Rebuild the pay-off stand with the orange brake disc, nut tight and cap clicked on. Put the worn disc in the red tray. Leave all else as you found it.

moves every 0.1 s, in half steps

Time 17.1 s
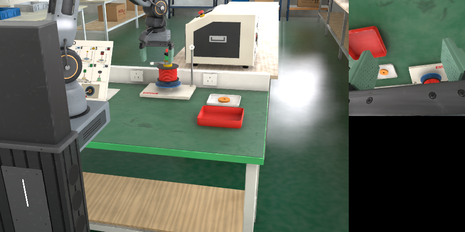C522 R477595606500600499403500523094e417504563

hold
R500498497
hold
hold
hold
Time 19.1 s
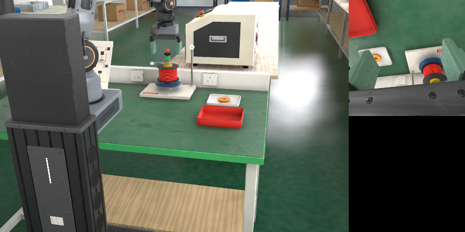C522 R485595638500600500402500522094e425504594

R501506585500488500500
R501506601500486500500
R501506606501484498500
R500506608503484500500
R500506608503484500500
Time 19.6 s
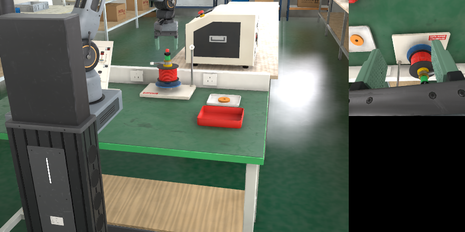C522 R485596665500600499400500509066e433510609

R501508606500484500500
R501508606500484500500
R501506603503484500500
R500504587503486500500
R499504562503490500500
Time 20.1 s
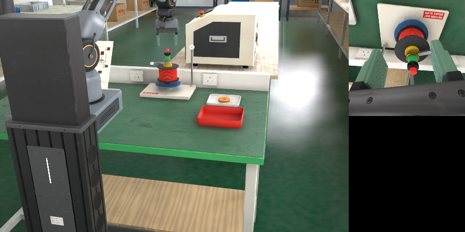C522 R485598692500600499400500494066e439522626

R501502533
R502500510
R502500501500500500500
R500500500
hold
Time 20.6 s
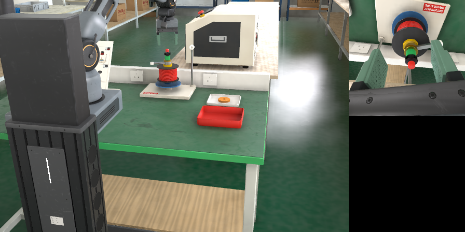C522 R485598697500600500400500492066e440525629

R500500503500500500467
R500510518
R499518536
R498524548
R499526554
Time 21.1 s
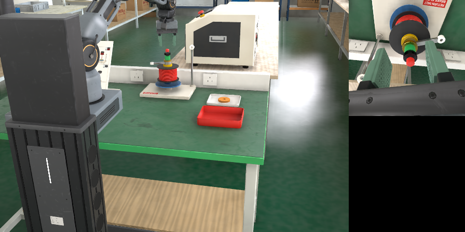C522 R485601703500600499400500492047e442530634

R499528554
R498530551
R499532536
R500532518503500500467
R500520506
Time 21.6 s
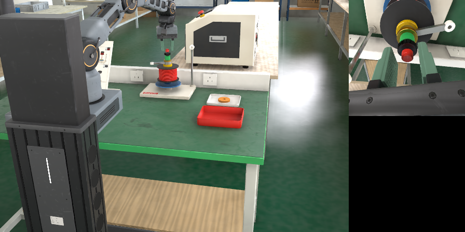C522 R485610714500600500400500492033e444542642

R500508503500500500500
hold
R500500500
hold
hold
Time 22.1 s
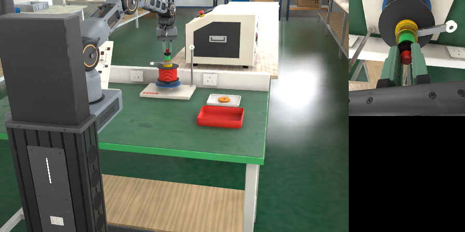C522 R484611715500600500400500492016e444543643

hold
hold
R501474498
R502454494
R505460478
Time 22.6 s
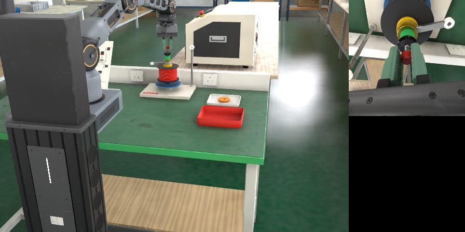C522 R485606714500600500400500492016e443541642

R510488464
R517524446
R521552429
R522566422
R524566420
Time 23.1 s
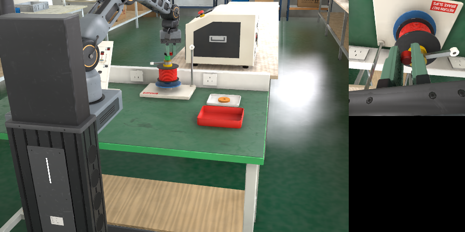C522 R489614698500600500400500492016e445532634

R524566420
R525566421
R525568421
R524568420
R524568420
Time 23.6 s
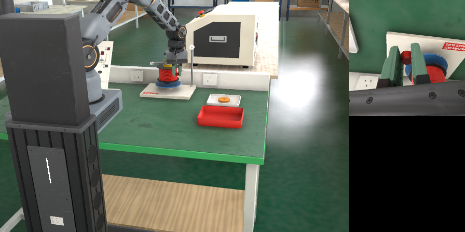C522 R496632677499600500400500492016e451530627

R524568420
R524566420
R524566423
R520570430
R518570442
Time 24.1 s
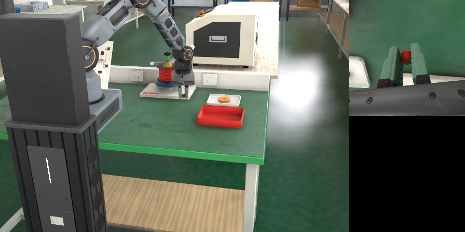C522 R502651655499600500400499492016e460536622

R510564464
R505554485
R503538497
R500526500498500499517
R500512500
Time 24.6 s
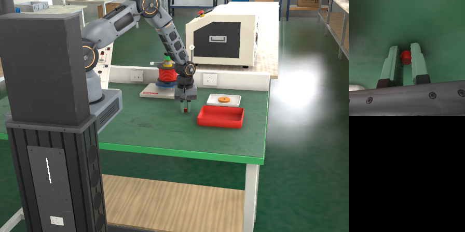C522 R504664650500600500400500492016e466544623

R500502500501500498500
R500502500
hold
hold
hold
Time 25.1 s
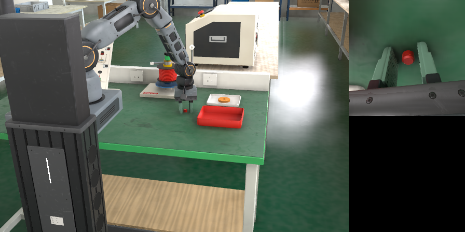C522 R504665650500600500400500492032e466544623

hold
R497476500
R495448503499500502514
R493424515500500500500
R486418525
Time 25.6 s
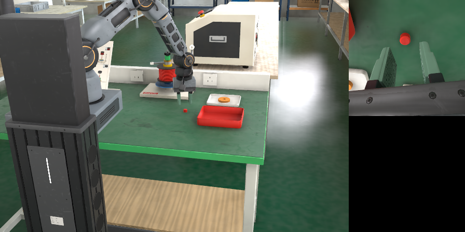C522 R503652653500600500400500492041e462537621

R476416543
R468420559
R464422567
R464422567
R465422565
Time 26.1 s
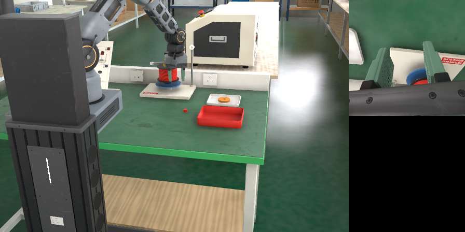C522 R494630669501600500400501492046e450526622

R466424568
R467428572
R471432577
R475442584502500501500
R480452591
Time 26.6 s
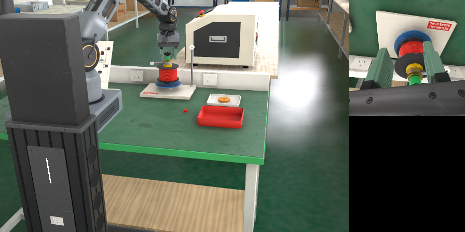C522 R486612690500600500400500492046e442524627

R486464599
R492476601
R498488585
R502496562
R501500533
